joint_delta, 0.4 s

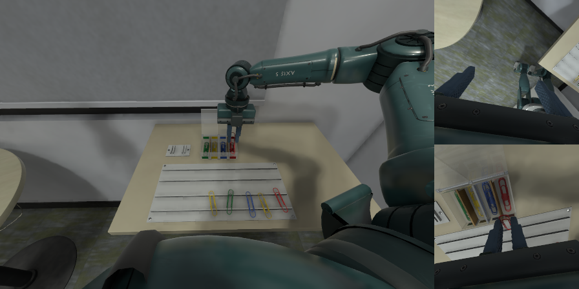R joints 109 49 -115 101 -75 78 -110, 457 -235 84, -6 4 -100, -38 -92 -1, 15. L joints -8 137 20 84 136 -100 11, 389 395 374, 0 0 -100, 0 -100 0, 110. Torso joints 374. Base. Head -22 44. Camera 105 -31 444, 67 -27 -69, -38 -93 0

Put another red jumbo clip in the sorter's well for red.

R499499499481470490484497 B500500500 E501500
